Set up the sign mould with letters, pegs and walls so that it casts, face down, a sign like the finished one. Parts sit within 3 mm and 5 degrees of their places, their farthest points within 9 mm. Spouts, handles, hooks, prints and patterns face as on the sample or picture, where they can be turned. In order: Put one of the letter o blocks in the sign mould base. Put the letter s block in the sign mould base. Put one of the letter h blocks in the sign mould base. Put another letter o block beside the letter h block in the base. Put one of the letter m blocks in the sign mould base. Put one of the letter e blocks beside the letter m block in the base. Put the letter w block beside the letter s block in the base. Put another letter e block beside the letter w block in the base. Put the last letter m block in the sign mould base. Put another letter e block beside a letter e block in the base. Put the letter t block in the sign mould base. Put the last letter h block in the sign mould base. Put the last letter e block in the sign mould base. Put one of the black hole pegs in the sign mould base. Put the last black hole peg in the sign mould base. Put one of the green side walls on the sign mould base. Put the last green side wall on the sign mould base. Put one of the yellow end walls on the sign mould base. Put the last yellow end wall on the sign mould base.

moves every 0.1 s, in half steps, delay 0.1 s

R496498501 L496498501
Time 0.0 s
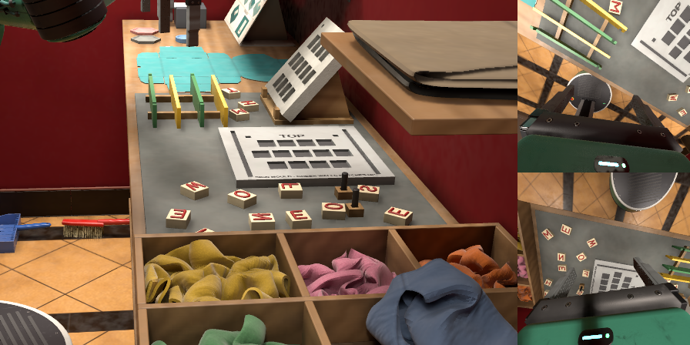C522 R467584629501600500450501587110e433553546 L447592712499600500550500413110e395547789

R498498501
R502498501
R511498501500502500500
R521498500502506499500
R531498499502508499500
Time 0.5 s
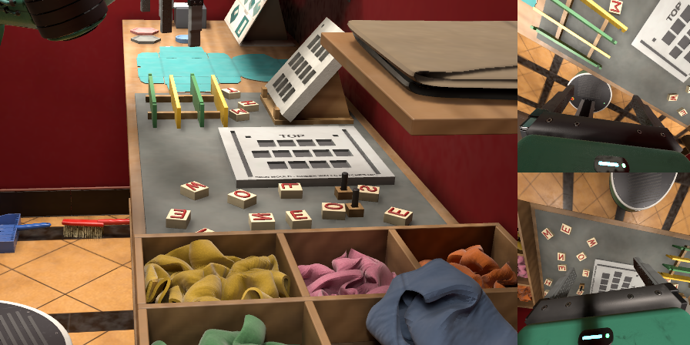C522 R468584629500600500450500587110e433553546 L447592712499600500550500413110e395547789

R539500499502508499500e510496507
R548502499502508499500e515502510
R555506497504510501500
R563508494504512499500
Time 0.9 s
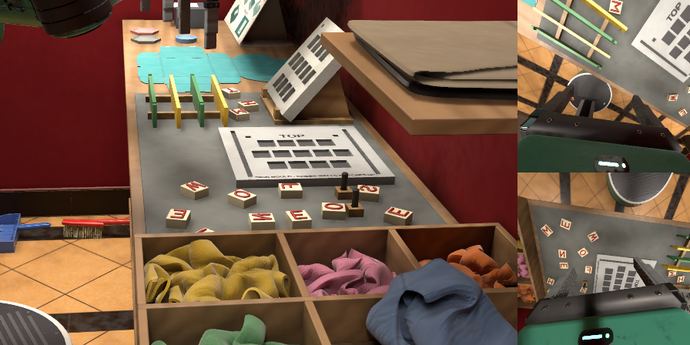C522 R477585629500600501456499590110e435552548 L447591712499600500550500413110e395547789

R569510493502514499500e519496515
R574514491502514499500e521500517
R578522488502514499500e525504520
R580526483501516498500e525502522 L498498501
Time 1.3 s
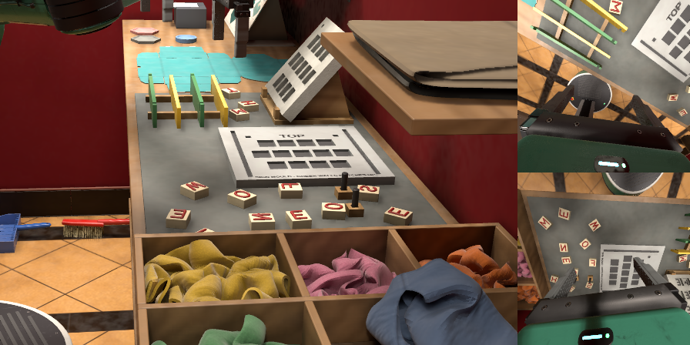C522 R492587627499600504464496593110e439552551 L447592712499600500550500413110e395547789

R582532481501516498500e525506522
R581534477501516498500e525512522
R578542473501516498500e525514522
R575546470499516498500e523518521
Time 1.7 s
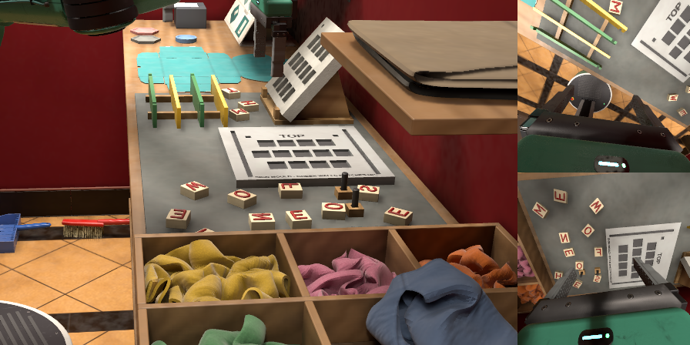C522 R510595623500600505476495597110e444553555 L447592712499600500550500413110e395547789

R569550465498516499500e526520524
R562554463498514499500e523528521
R557556461498514499500e523526522
R550558458498514499500e518526518
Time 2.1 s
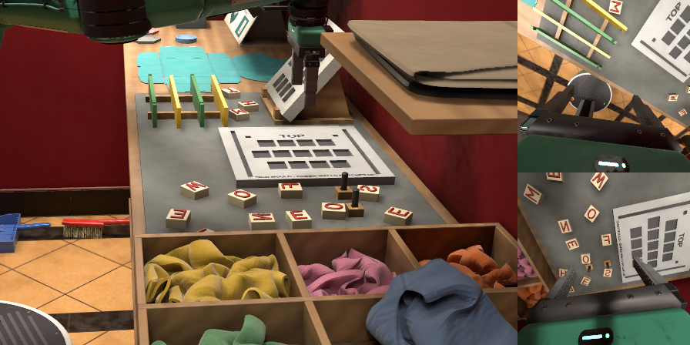C522 R526606616501600505487495599110e449558560 L447591712499600500550500413110e395546789

R543556461498514499500e518528518
R533554461496512499500e515524516
R527550463496510499500e515524515
R522542467496508499500e515522515
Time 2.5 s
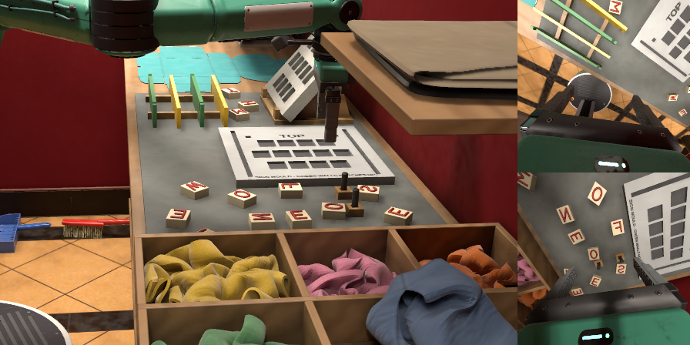C522 R536619608500600503496497600110e452563563 L447592712499600500550500413110e395547789

R514538471498508501500e510522514 Le503506497
R510528476498506501500e507516510
R505520482498504501500e507512510
R501512489e507510508
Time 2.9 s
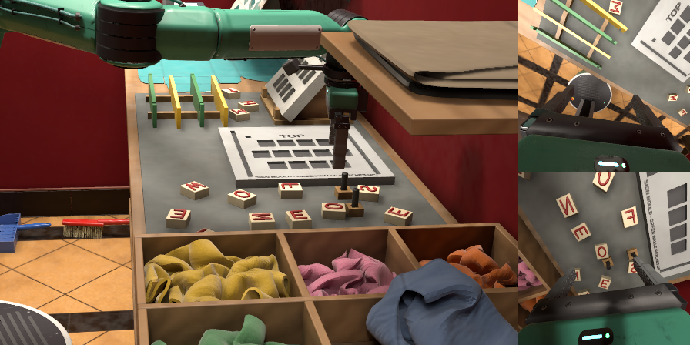C522 R540628601500600501502499600110e453567565 L447591712499600500550500413110e395547789

R498504494
R498498499499502498500
hold
hold
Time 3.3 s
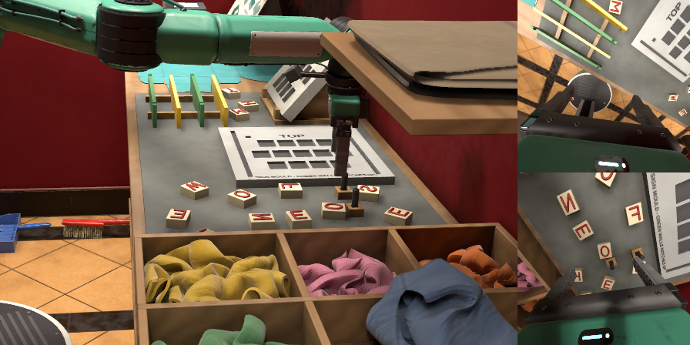C522 R541630599500600500503500600110e453568565 L447592712499600500550500413110e395547789

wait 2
R496496501
R494494502
hold
R496494501
hold
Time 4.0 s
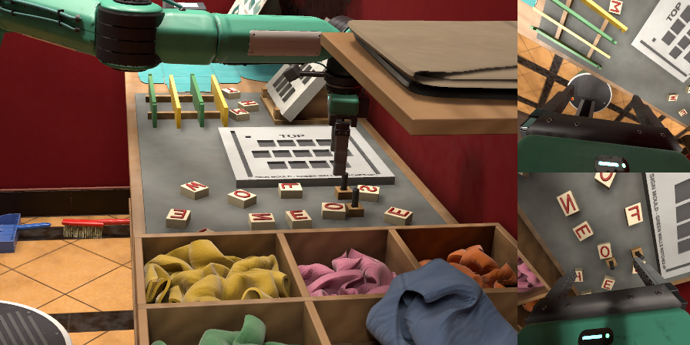C522 R541630600500600500504500600110e453568564 L447592712499600500550500413110e395547789

hold
R498508501500500500460 L470498513500498500500
R498524501500498500460 L439498526500494500500
R496542501498498501460 L408498541500492500500e453496561
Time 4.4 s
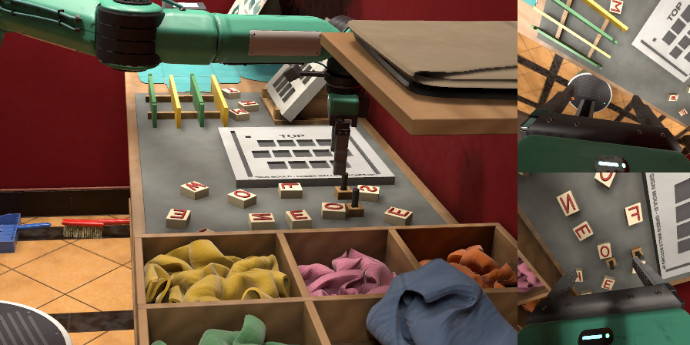C522 R541630599500600500504500600096e453568564 L445592713499600500550501414110e394547790

R496554501498500501476 L387498549500490500500
R496554501 L378498554500488500500
R496546501 L374498555500488500500
R498534501 L376498554500488500500
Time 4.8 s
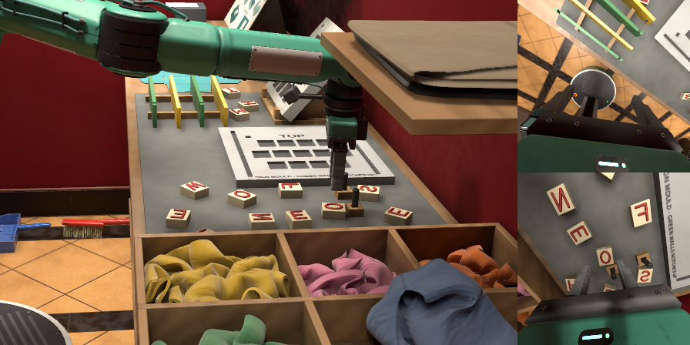C522 R541641600499600499503501600050e454571566 L423591723500600500557500418110e382546805

R498520501 L383498550501490502500
R498508501 L407498539499492502500
L437498527499494502500
L467500514
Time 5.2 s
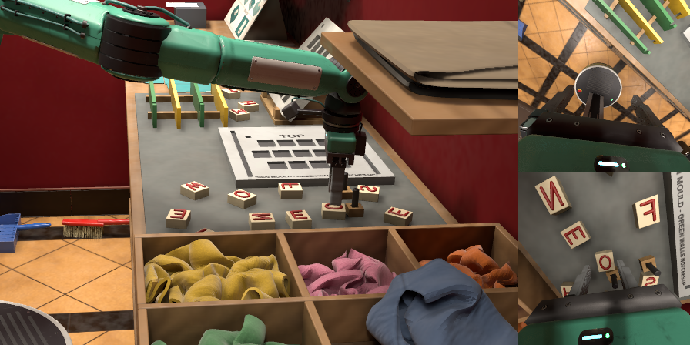C522 R541647600499600499503501600050e455573567 L400591733500600500563500422110e365547818

hold
hold
hold
hold
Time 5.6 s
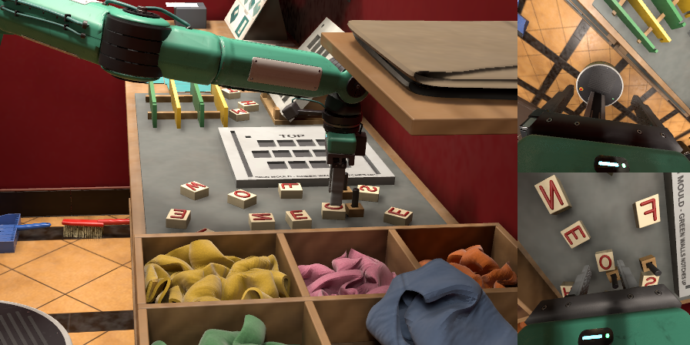C522 R541647600499600500503500600050e455573567 L396591735499600500564500423110e362547820

hold
L494498502
L494498502
hold
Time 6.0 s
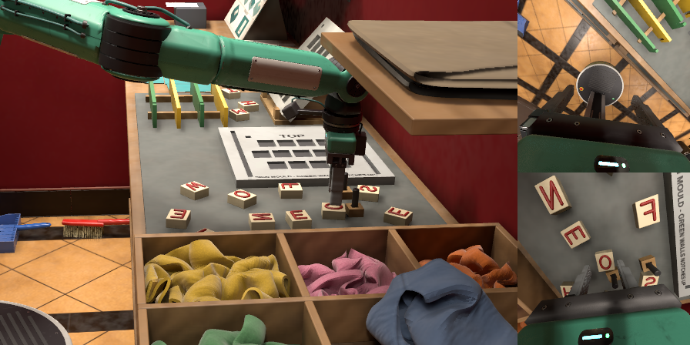C522 R541647600499600500503501600050e455573567 L396591735499600500564500423110e362547820

L496498501
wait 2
R497512503
R496526507
R498530507
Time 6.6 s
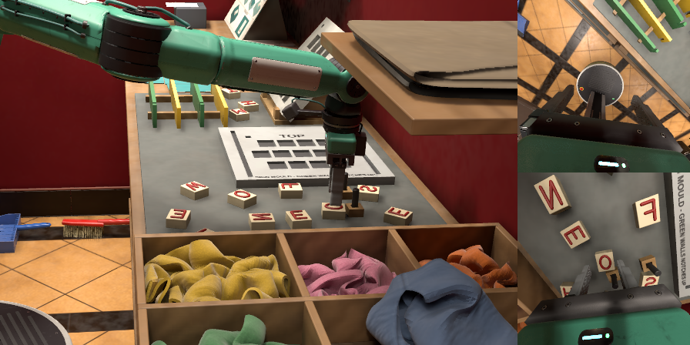C522 R541648600499600500503500600050e455574567 L396591735499600500564500423110e362547821

R499524502501500498460
R496512501501500498460
R496502499500500500460
hold
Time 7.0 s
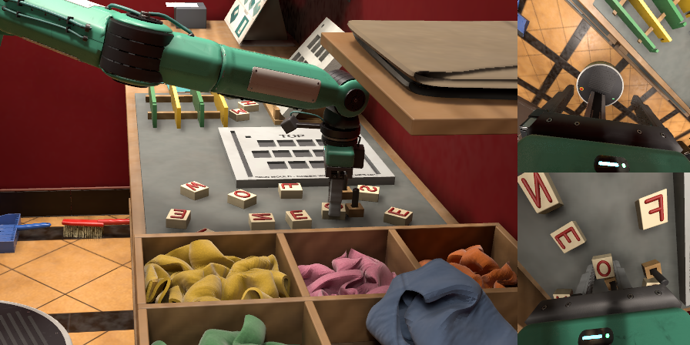C522 R541653601500600500503500600035e455575568 L396591735499600500564500423110e362547821

R498496501
R498478501
R497456503500502500500
R497436511500508500500
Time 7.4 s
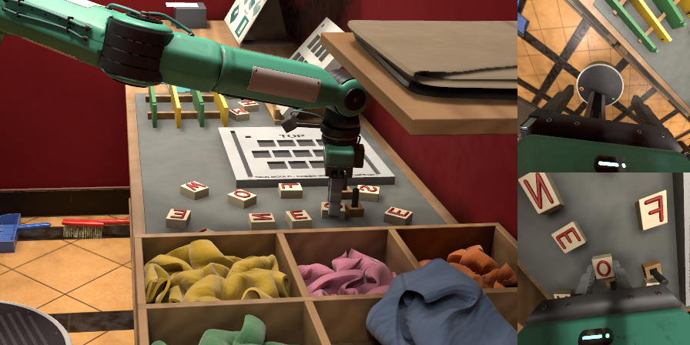C522 R541652600500600500503500600035e455575568 L396591735499600500564500423110e362547821

R497428526500518500500
R495440549500534500500
R493458571500550500500
R492478581500560500500
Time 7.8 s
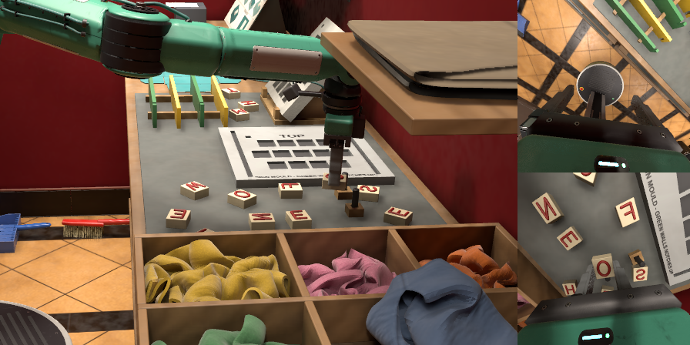C522 R540639606500600500518500598035e455572568 L396591735499600500564500423110e361547821

R493490585500564500500
R493496583500564500500e526498540
R491496586500562500500 Le498492499
R491496586499562498500
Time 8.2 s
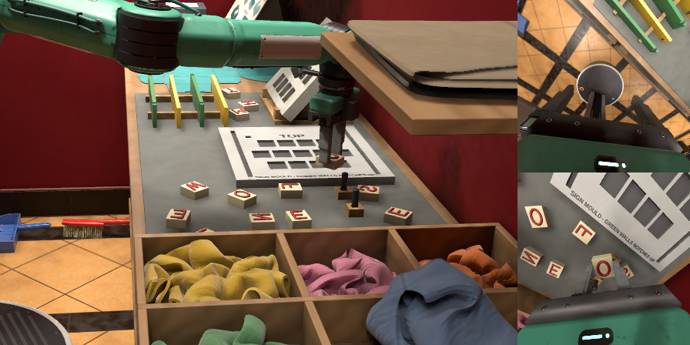C522 R539637626500600500564500577035e461571576 L396591735499600500564500423110e361546820

R493498583499564498500
R493502583500564500500
R492508581500562500500
R493520569500552500500
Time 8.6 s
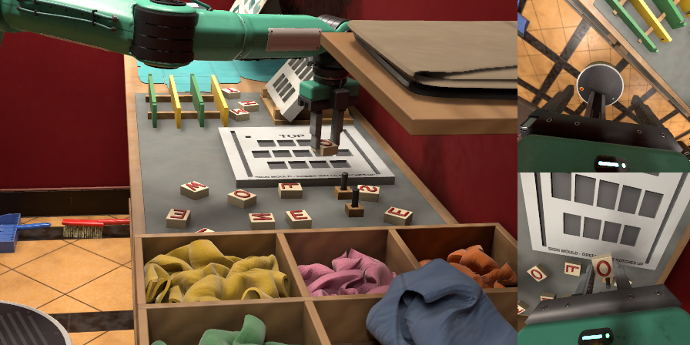C522 R538637642500600500589500545035e465572584 L396591735499600500564500423110e361546820

R494530552500540500500
R496532528502522499500
R496524509
R498510499
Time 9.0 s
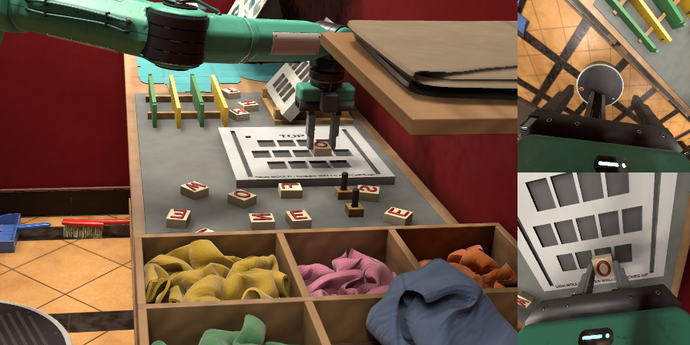C522 R538643653500600500599500517035e468575591 L396591735499600500564500423110e361546820

hold
hold
hold
hold
hold
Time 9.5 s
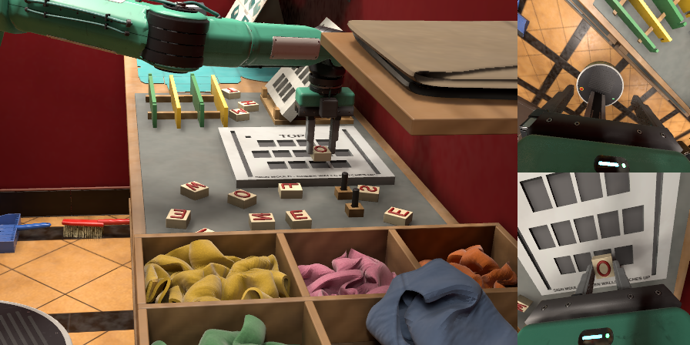C522 R538645653500600501599500516035e468575591 L396591735499600500564500423110e361546820

R496498501
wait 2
R499506502
R498514507499500498500
R498518507
R497514503
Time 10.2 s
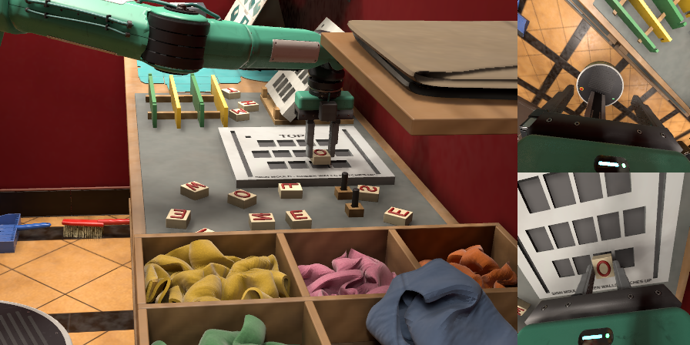C522 R538647654500600500599500517035e468576592 L396591735499600500564500423110e361546820

R498512499
R498510499
hold
hold
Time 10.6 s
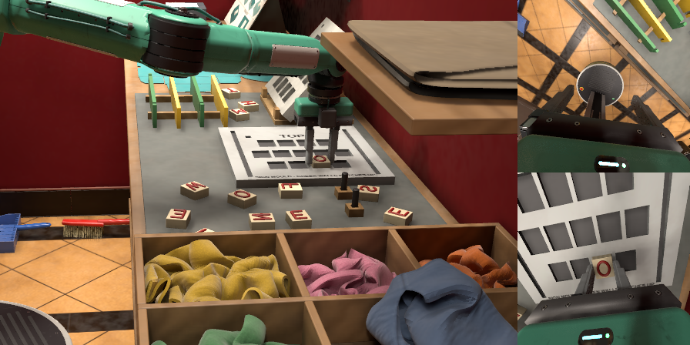C522 R538650654501600500599499516035e468578592 L396591735499600500564500423110e361546820

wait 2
R496498501500500500515
hold
R498498501
hold
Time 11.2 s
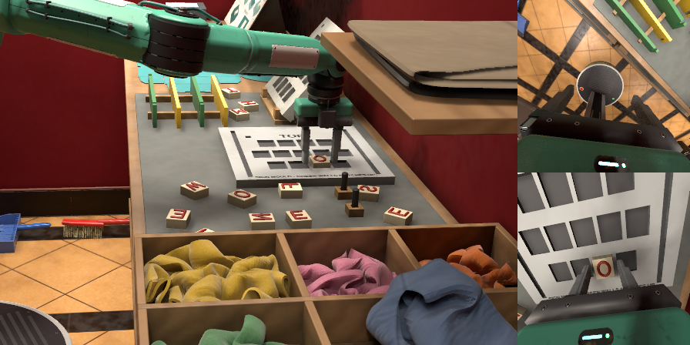C522 R538650654500600500599500516050e468578592 L396591735499600500564500423110e361546820

R498486501
R498464501
R505448490500488500500
R516446475500470500500
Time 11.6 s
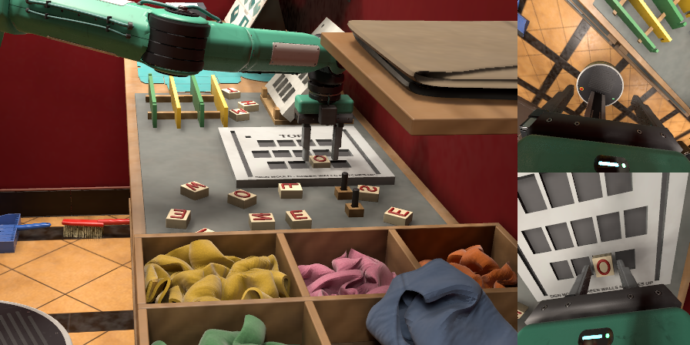C522 R538647654500600500599500517050e468577592 L396591735499600500564500423110e361546820

R526458459500454500500
R530474452499444498500
R533486449499440498500
R535492448500438500500
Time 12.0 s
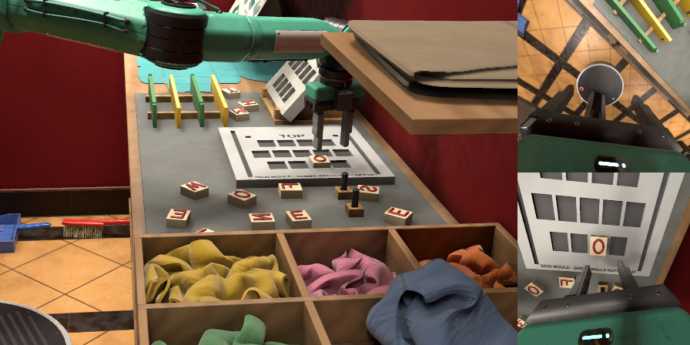C522 R543639646501600500589499546050e468574590 L396591735499600500564500423110e361546820

R534496446500438500500
R534498446498438499500
R533502447498438499500
R533506449500438500500
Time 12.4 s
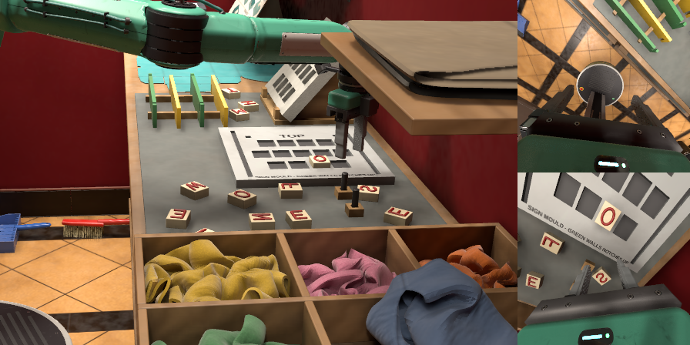C522 R551639635500600500559500580050e468574591 L396591735499600500564500423110e361546820

R530516454500446500500
R524528462499456498500
R514534475499470498500
R503528489
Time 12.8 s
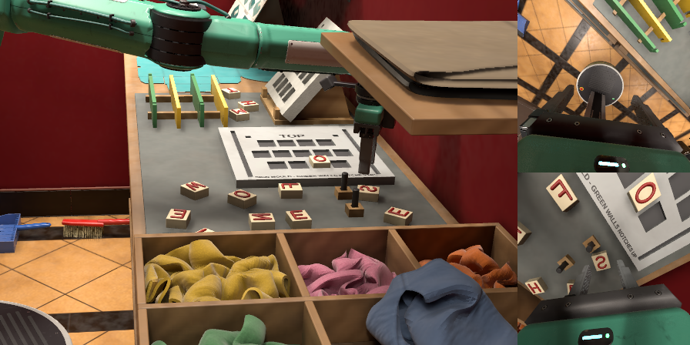C522 R558643625500600500523500597050e469576595 L396591735499600500564500423110e361546820

R498516499499496498500
hold
hold
hold
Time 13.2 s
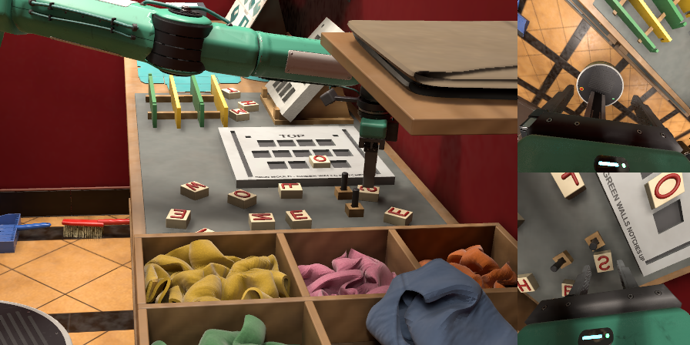C522 R559647623501600500517500599050e469578596 L396591735499600500564500423110e361546820

R496510501
R497526503498500501500
R497530503
R498524501500500500460
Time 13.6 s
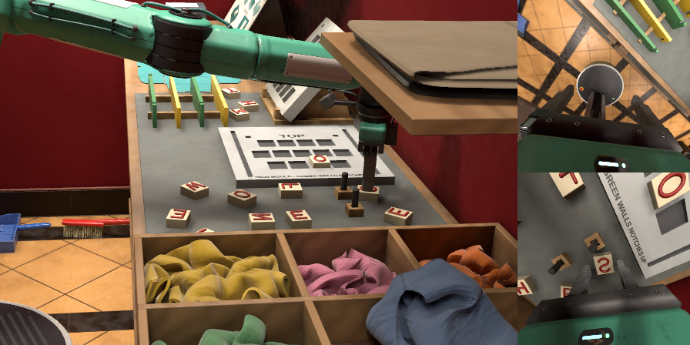C522 R559650623501600500517500599050e470579597 L396591735499600500564500423110e361546820

R498512499500500500460
R496502499500500500460
R496496501500500500490
R496492501500500500490
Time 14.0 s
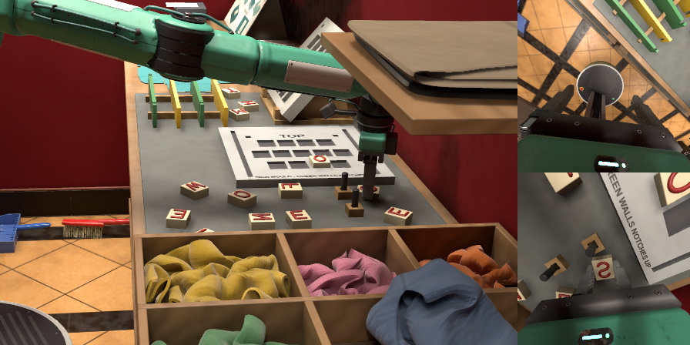C522 R559654623500600500517500599035e470581599 L396591735499600500564500423110e361546820

R496472501499500498490
R497450503
R494432514500510500500
R492428531500522500500 L496498501
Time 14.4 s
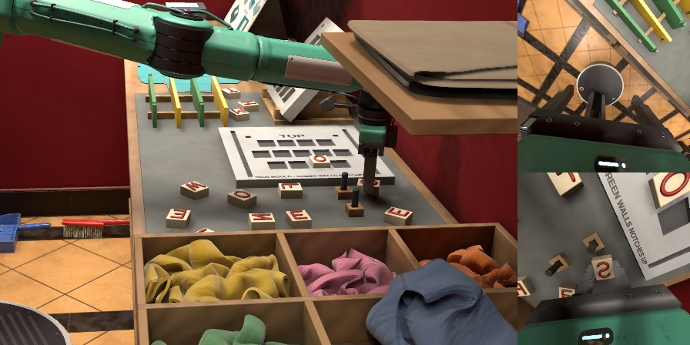C522 R559649624501600499517500599035e469579597 L396591735499600500564500423110e361546820

R489442557500540500500e507472519
R485460579500556500500
R483478592500564500500
R482492595502566499500
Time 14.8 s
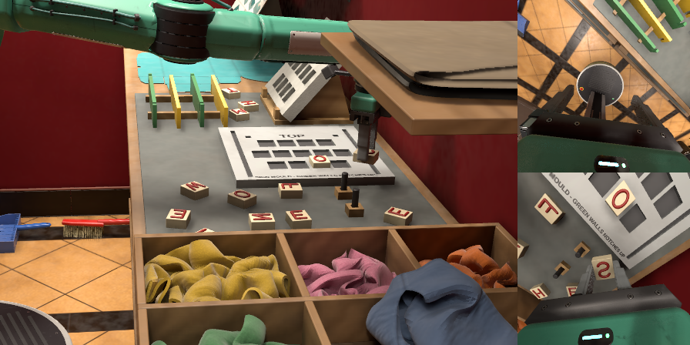C522 R557637635501600499544500590035e471573598 L396591735499600500564500423110e361546820

R482498595502566499500
R483498592500568500500
R483500592500568500500
R483506592500564500500
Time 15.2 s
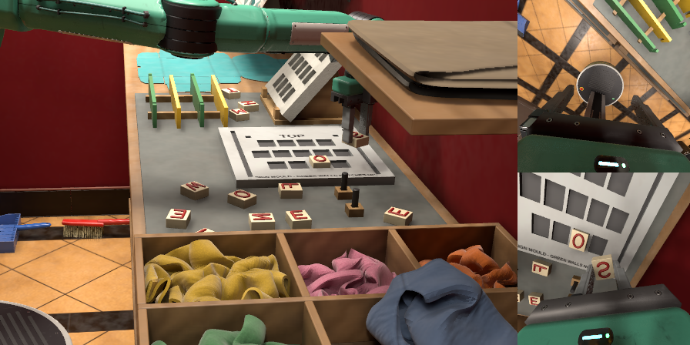C522 R554637655500600500581500558035e473573608 L396591735499600500564500423110e361546820

R483520580502556499500
R487532562501546498500
R490532532499526498500
R495526512500508500500
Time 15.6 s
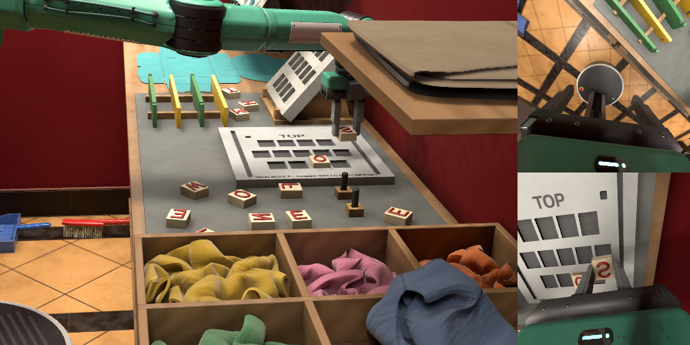C522 R552641672501600500598499520035e474575618 L396591735499600500564500423110e361546820

R498512499
hold
hold
R496496501
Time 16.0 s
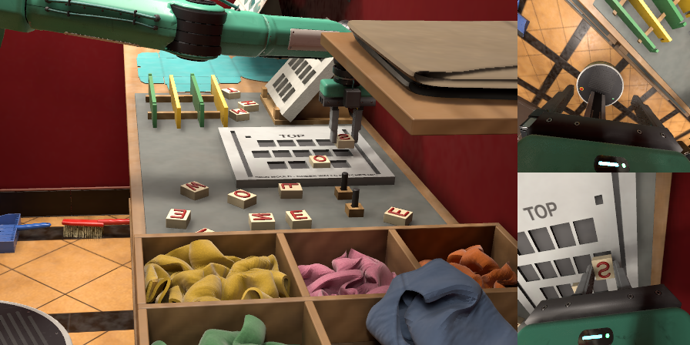C522 R551645673501600500599499516035e474577620 L396591735499600500564500423110e361546820

hold
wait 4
R498508501
R498518501502502499500
R498520501
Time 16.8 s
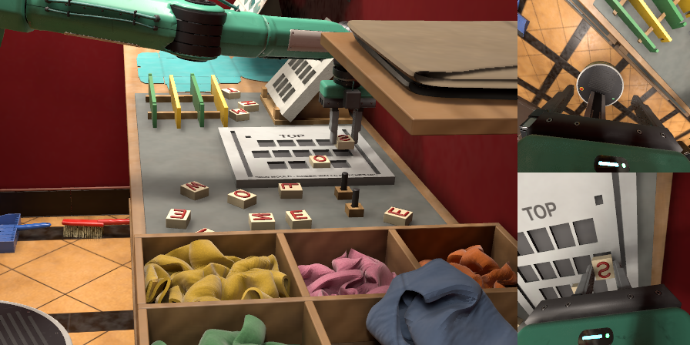C522 R551646673501600500599499516035e474578620 L396591735499600500564500423110e361546820

R498516499
R496512499
R496510499
hold
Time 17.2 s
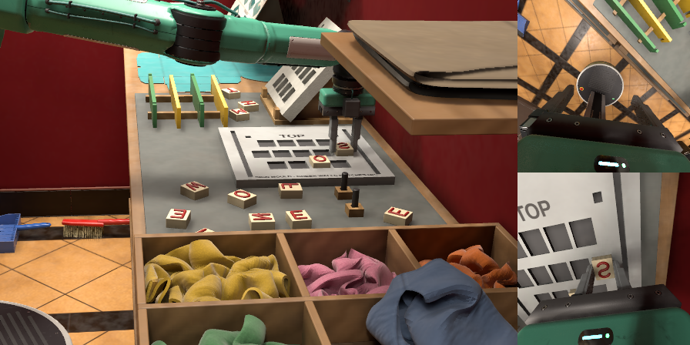C522 R551650673501600501599499516035e474580621 L396591735499600500564500423110e361546820

hold
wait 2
R498498501500500500515
hold
hold
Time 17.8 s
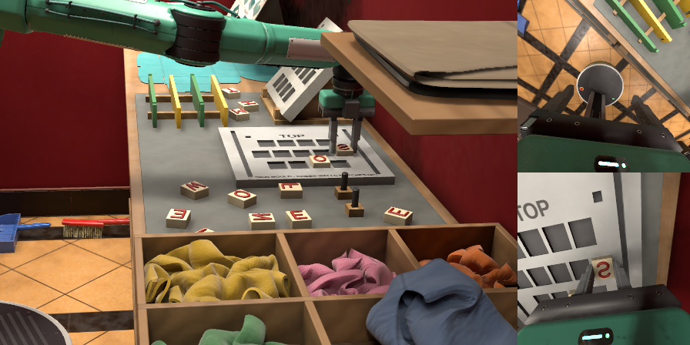C522 R551651673501600501599499516045e474580621 L396591735499600500564500423110e361546820

hold
R494484500
R492462502
R475452514500498500500
